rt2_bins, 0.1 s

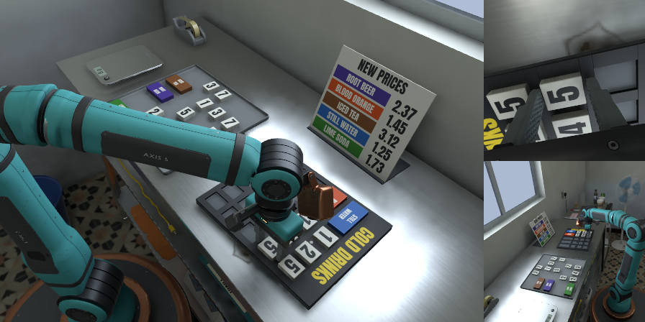R 375 -340 32, 0 0 -100, -2 100 0, 50. Camera 32 -649 730, 46 54 -70, 76 -65 0

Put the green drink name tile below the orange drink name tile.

0 128 128 132 128 128 128 121
